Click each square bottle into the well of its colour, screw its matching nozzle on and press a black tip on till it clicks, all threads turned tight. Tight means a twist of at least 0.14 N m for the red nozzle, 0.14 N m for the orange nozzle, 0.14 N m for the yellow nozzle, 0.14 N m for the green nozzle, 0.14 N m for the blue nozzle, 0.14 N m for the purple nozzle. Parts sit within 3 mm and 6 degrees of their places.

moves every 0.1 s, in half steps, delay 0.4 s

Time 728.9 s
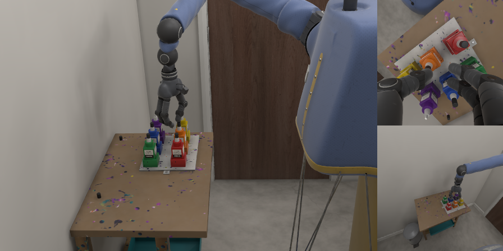C527 R470695641500600500431500428027t500475676i515525678m485525678e516574731

R507524502t500492504
Rt500489505
Rt500487506
Rt500486506
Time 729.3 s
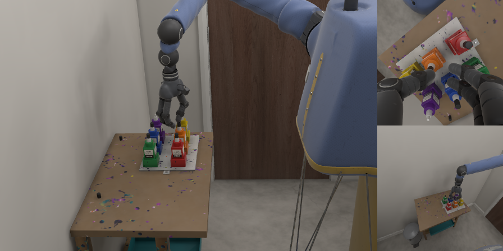C527 R471696642501600501431501428022t500481673i515525678m485525678e516575731

R501522497t500484507
R494516489t500483507
R488508483t500482507
R486500483t500484506
R492494488e503496503
R493484498
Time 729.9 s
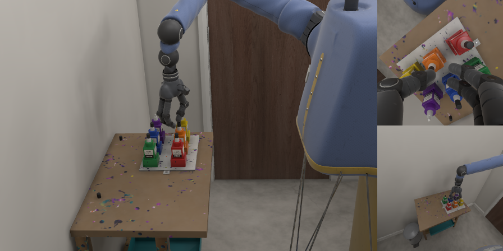C527 R471696642501600501431502428023t500479674i515525678m485525678e516575730

R490474508499496504500t500497501
R474474517499490504500t500507498
R454484528499486504500t500511496
R432498543501482504500
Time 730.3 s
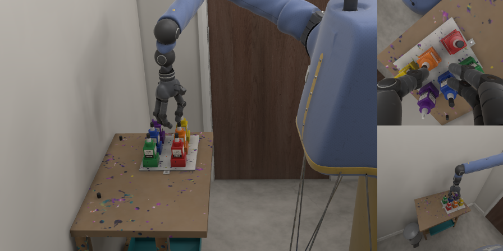C527 R468695639501600501431501428038t500464680i515525678m485525678e514573728

R417506554501476504500t500506498e505508509
R412514558502474506500e502508506
R412520558500476506500e497516503
R417532554500476506500e489526499
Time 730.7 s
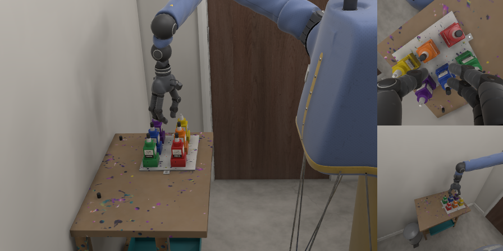C527 R462691643499600500435499424034t500468679i515525678m485525678e516572730

R420546551502476506500e482532495
R420552551502478508500e479534492
R420554551501478508500e482536495
R422554551501478508500e481536494
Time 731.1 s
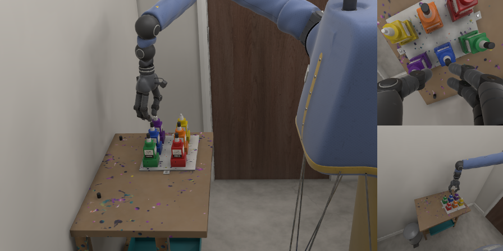C527 R441695657496600499451498413028t500474677i515525678m485525678e516575730

R424554550500478506500e478538490
R424554550500478506500e471540482
R427556547500480506500e473556488
R445548533500484506500e480566496
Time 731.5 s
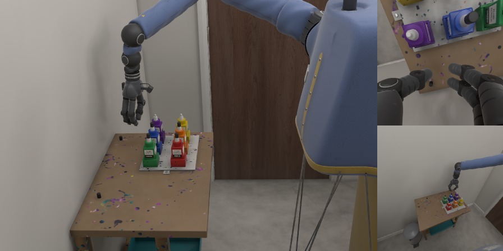C527 R424707668493600499467496406028t500474677i515525678m485525678e511581728

R470542518
R487528506501496504500
R496516499501498504500
R501506497
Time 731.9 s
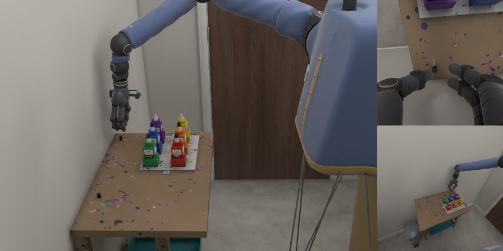C527 R408719679491600497481495402028t500474677i515525678m485525678e506591726

hold
R501498497
hold
hold
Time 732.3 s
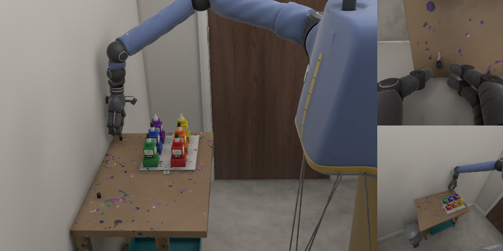C527 R405724681490599497484495401028t500474677i515525678m485525678e505594726

hold
R503512501t500506500i500495500m500496500
R503526503
R503528503t500506500m500496500
R502516499t500506500i500495500m500496500
Rt500506500i500495500m500496500
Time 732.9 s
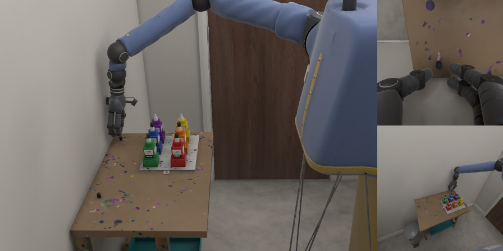C527 R405725681489599497484495401028t500474677i515525678m485525678e505595726

Rt500506500i500495500m500496500
R503496497t500506500i500495500m500496500
Rt500506500i500495500m500496500
Rt500500499i500500499m500496501
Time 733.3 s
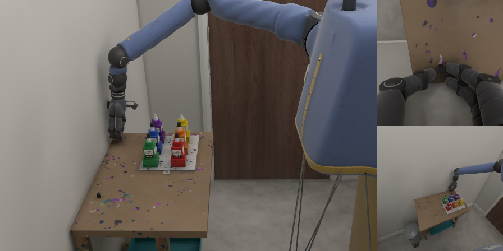C527 R405731682489599497484495401015t500482677i515519678m485520678e505598726

Ri500500499m500496500
Rt500499499m500495500
Rm500494500
Rm500495500
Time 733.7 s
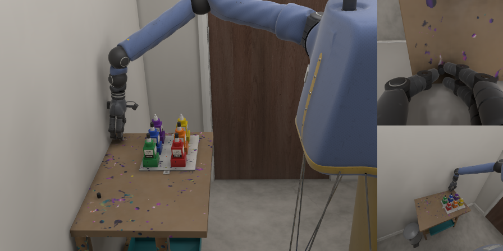C527 R405730681489599497484495401006t500487678i515516679m485515678e505598726

Rt500502499m500499499
Rt500505498i500496499m500499498
Rt500508497i500494498m500497498
Rt500508497i500493498m500496498
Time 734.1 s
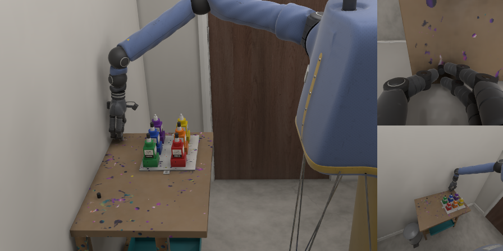C527 R405731681489599497484495401005t500486677i515516678m485510678e505598726

hold
Ri500492497
Ri500491497
Rm500499500
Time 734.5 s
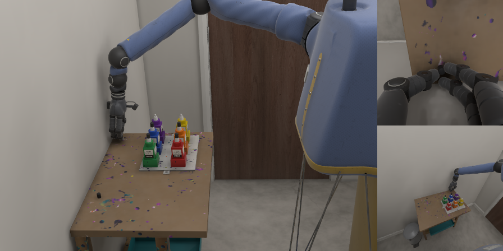C527 R405730681489599497484495401001t500488676i515516678m485507677e505598726

hold
hold
R505482496
R511466496
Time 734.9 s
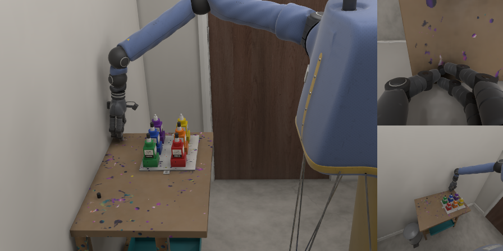C527 R405730681489599497484495401000t500489675i515516678m485505676e505598726

R525452494498500501500
R541444491497500499500e526472523
R561438486495500497500e535468531
R572432483495500497500
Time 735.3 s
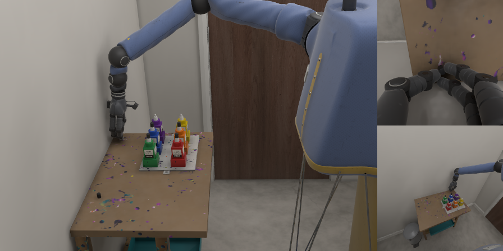C527 R406729681489599497484495401000t500489675i515516678m485505676e505598726

R580432482495500497500
R584432481495500497500
R582432482494500496500e555478541
R582434482494500496500e554478537
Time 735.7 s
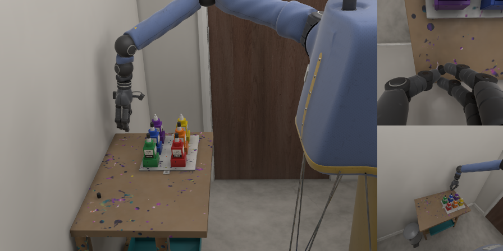C527 R417715679489599494484492402000t500489675i515516678m485505676e515589735

R578438481494500496500e550480532
R572446483494500496500e545486529
R554466486
R539488490497500497500
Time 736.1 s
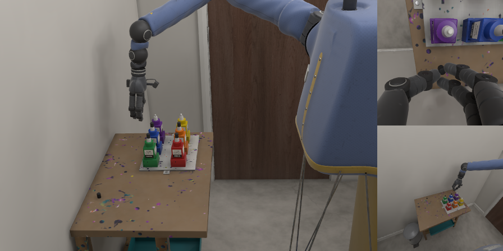C527 R435702675490599490484489402000t500489675i515516678m485505676e527584744

R521504493
R509510495
R503506497
hold
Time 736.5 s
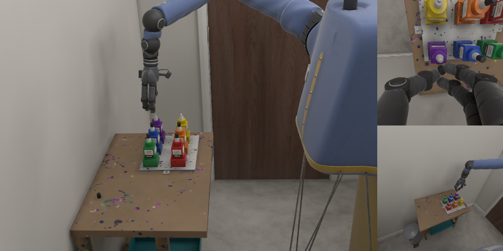C527 R446695672491599488484486402000t500489675i515516678m485505676e535582749

hold
R502496499499500498500t500505498i500490496
R501496497501500496500
R501502497
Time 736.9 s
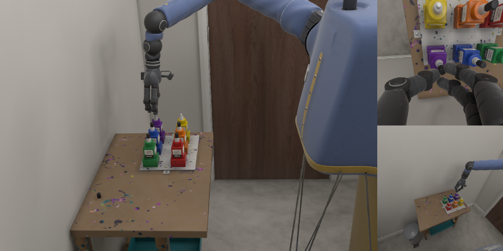C527 R447696672492599487484486402000t500489675i515516678m485505676e535583749

R501506497
R502510499
R503510497
R503506497
hold
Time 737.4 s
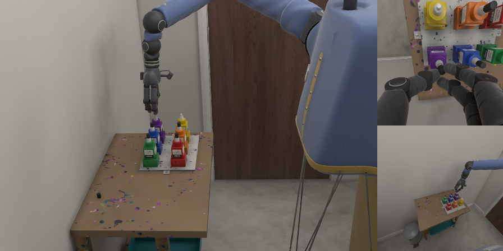C527 R447697672494599487483486402000t500489676i515516678m485505676e534583748

hold
Rt500504499i500493498
R501498497t500501500i500498499
R501496497t500499500i500501500m500501500
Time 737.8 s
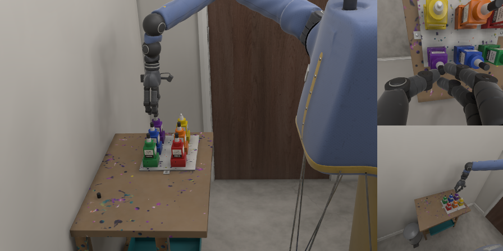C527 R447699672494599487483486402000t500489676i515516678m485505676e534584748

R503492497t500498500i500502500m500503500
R503484497t500497499i500503499m500504500
R503478495t500496499i500504499m500505500
R501476485506500498500t500489500i500510500m500515501
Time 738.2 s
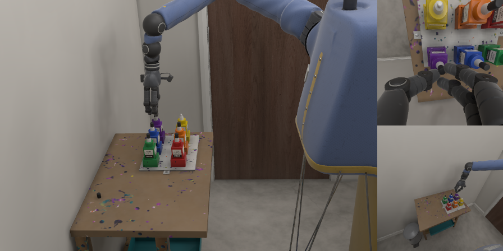C527 R447699672494599487483486402000t500488676i515516678m485504676e534584748

R502480474511500496500t500489501i500507501m500515502e467474469
R500486462515500493500i500503501m500513502e449468452
R502492460517500493500
R502496466513500494500
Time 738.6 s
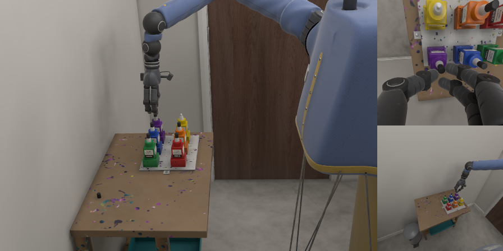C527 R448696672494599488483487402007t500484675i515520677m485509676e533582747

R504498480507500496500m500502500
R504500492
R504502499502498499500
R504506501
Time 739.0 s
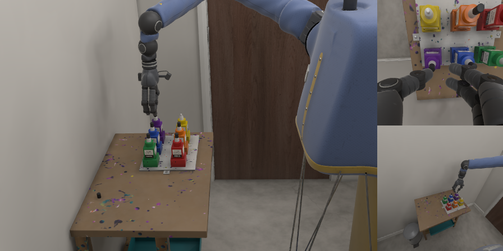C527 R447694665499600498483498401027t500475676i515525678m485523678e523576738

R503508503
R504512505
R504516507
R504520507t500497502
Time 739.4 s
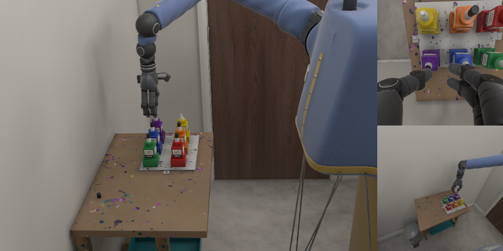C527 R448695664500600500483500401027t500474677i515525678m485524678e521576736

R506524506
Rt500493503
R504522501t500491504
Rt500489505
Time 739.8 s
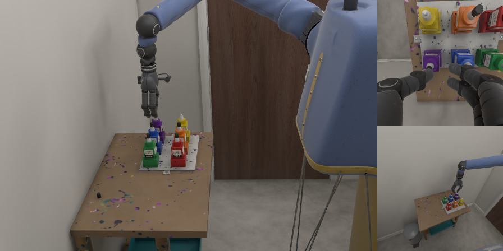C527 R448696665500600501484501401024t500478675i515525678m485524678e521577736

Rt500488506
R504520499t500487506
R502512487t500486506
R499506477t500485506
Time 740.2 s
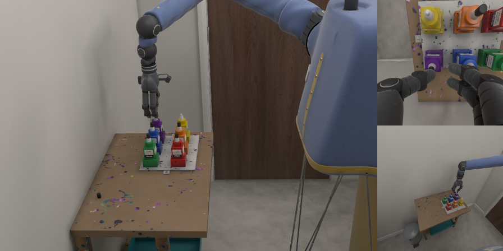C527 R448696666500600502484502401022t500480674i515525678m485524678e521577736

R497498478t500486505
R499490484t500490503e499498498
R498480486t500494502e504492501
R496472482496502501500t500499500e501490497
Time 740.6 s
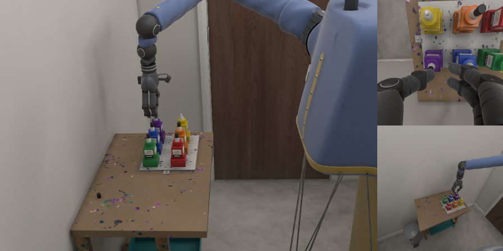C527 R448696664500600502484502401027t500475677i515525678m485524678e519577735

R487478466t500508497
R476496445499504503500t500509497
R463516426499506503500t500508497
R455526414499508503500e438516440
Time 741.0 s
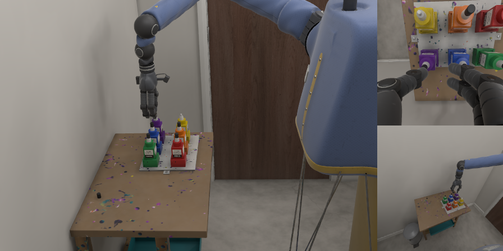C527 R447693661500600501483501401038t500464680i515525678m485524678e519574734

R454530410499508503500e437518434
R455528407499508503500e438520432
R456528409497508503500e440528431
R454528410497506503500e444528430
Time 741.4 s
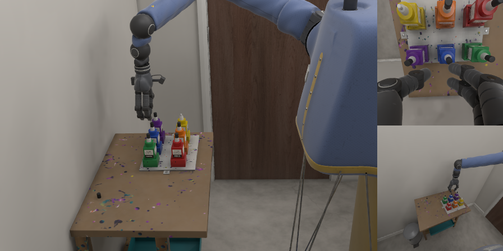C527 R441694649499600499480499402029t500473677i515524678m485524678e509576723

R454528410497506503500e445532428
R454528410499508504500e448530424
R456530409499508504500e452528425
R456528409497506505500
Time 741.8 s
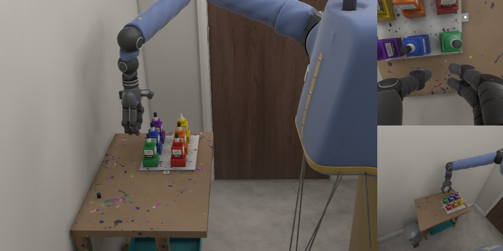C527 R430701630498600499474498403028t500474677i515525678m485524678e496579708

R454528410497506505500
R454528410499508504500
R456530409499508504500e460536408
R453528408499508504500e466530408
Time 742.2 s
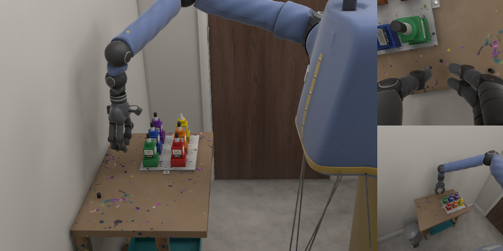C527 R421707614497600498470497405028t500474677i515525678m485524678e487583695

R456530409499508504500
R458532415497506503500
R469534437497504503500
R479530463499504504500
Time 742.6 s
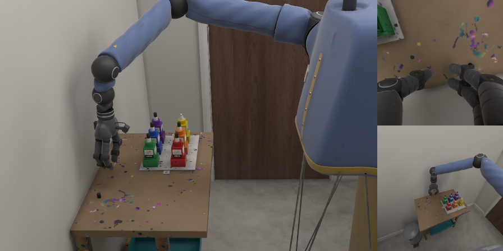C527 R410714593495600498464496407028t500474677i515525678m485524678e477591672

R492524482
R499516492
R501508497
hold
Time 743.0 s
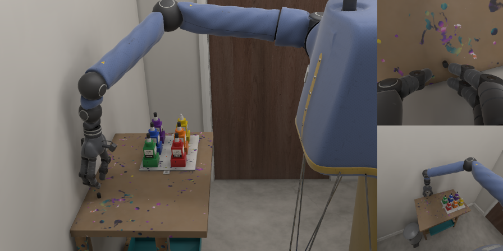C527 R401721577494600497460494408028t500474677i515525678m485524678e473599658

hold
R503498497
R503500497t500504500i500495500m500497501
R502514499t500505500m500496501
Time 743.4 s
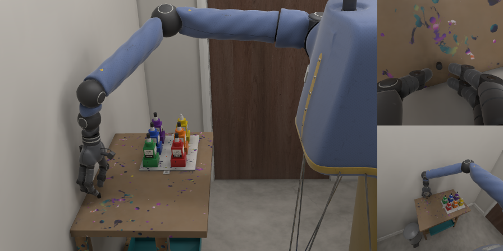C527 R400725576493600497460494409028t500474677i515525678m485524678e472600657

R503526501t500505500i500494500m500496500e497516490
R503526501t500505500i500494500m500494500e498516492
R502514499t500505500i500494500m500494500
R503506501t500505500i500494500
R502500499t500505500i500494500m500494500
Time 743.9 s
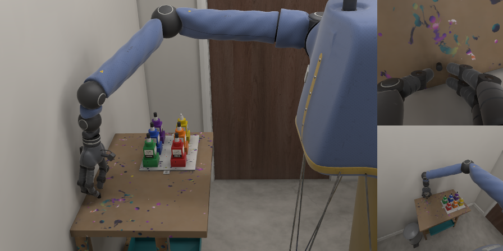C527 R401728576493600497460494409020t500478677i515520678m485521678e472602656

Rt500505500i500494500m500494500
Rt500501500i500499500m500494500
Ri500500499m500494499
Rt500503499i500496498m500498499
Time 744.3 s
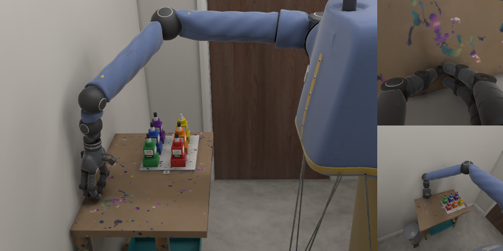C527 R400730576492600497460494409008t500484677i515514679m485515678e472603656

Rt500507498i500493498m500498499
Rt500510496i500491497m500496498
Rt500510496i500490497
Ri500489496m500496498
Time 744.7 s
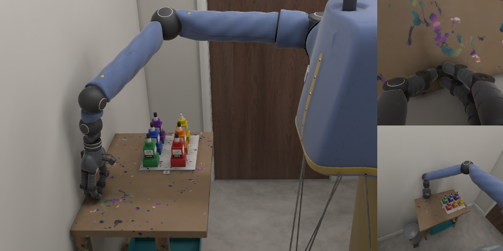C527 R400731576492600497460494409004t500484677i515513679m485509678e472603656

hold
Rt500507497
R502496499
R505484503
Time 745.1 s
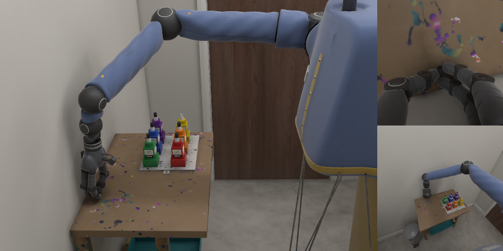C527 R400730576492600497460494409000t500487676i515513679m485506676e472603656

R509470508
R519458519
R532454534
R547448554497500499500
R558444569e528466594
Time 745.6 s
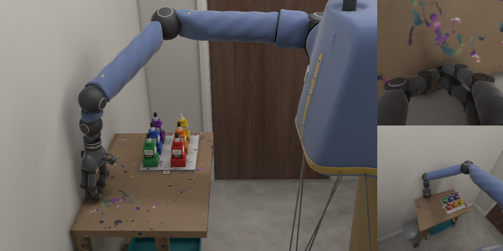C527 R401729577492600497460494409000t500487676i515513679m485505676e473601658

R564446580497502499500e534464596
R563446578e539462595
R565446578
R565444578499500498500
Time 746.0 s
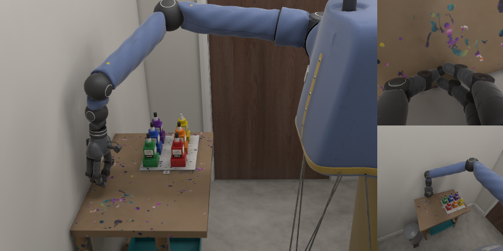C527 R408719586492600496460493409000t500487676i515513679m485505675e477594674

R565446578499502496500
R565446578499502496500e556470589
R565446578
R565446578499500498500
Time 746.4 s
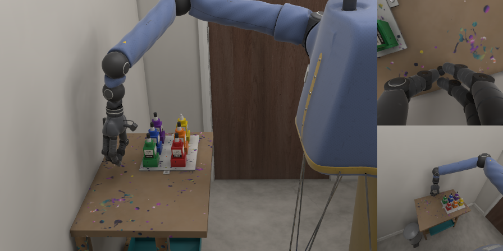C527 R421708603491600495459492409000t500487676i515513679m485505675e487586695

R566458580499502498500
R568472585499502498500e573492590
R570484587e574500585
R572492586499500498500e582506589
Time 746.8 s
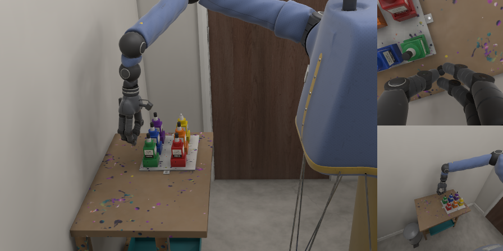C527 R433698617492599494458491410000t500487676i515513679m485505675e496581709

R572494586497502499500e587514587
R571496588t500506498i500487495e590518584
R571496588499502496500e594522581
R570496585e594526575
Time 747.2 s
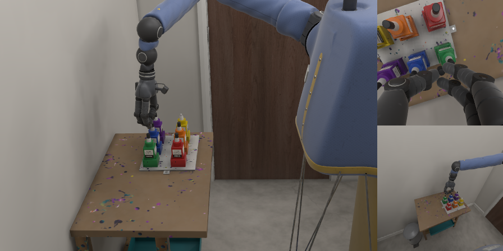C527 R449692637492599492457490410000t500487676i515513679m485504675e516579733

R565500578499500498500e593524566
R557504566
R540512546
R525518525
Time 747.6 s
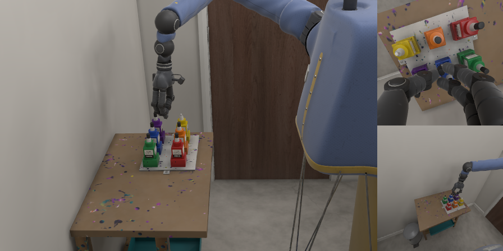C527 R464691656492599490456488411000t500487677i515513679m485504675e536583750

R512518511
R505512503500502500500
R502504499
hold
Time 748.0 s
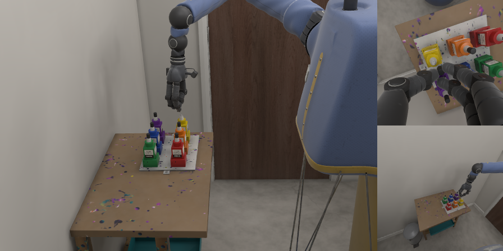C527 R474694669492599490456487411000t500487677i515513679m485504675e549587758

hold
R501498496501500497500
R501500496
R501504496
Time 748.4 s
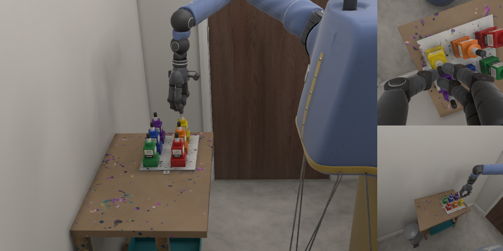C527 R475696670493599490455487411000t500487677i515513679m485504675e550589759

R501506497
R503508497
R503510497
hold
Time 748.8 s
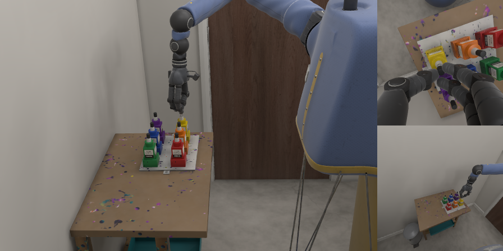C527 R475697670494599490455488411000t500487677i515513679m485504675e548589758

R501500497
hold
hold
R501498497t500504499i500494498
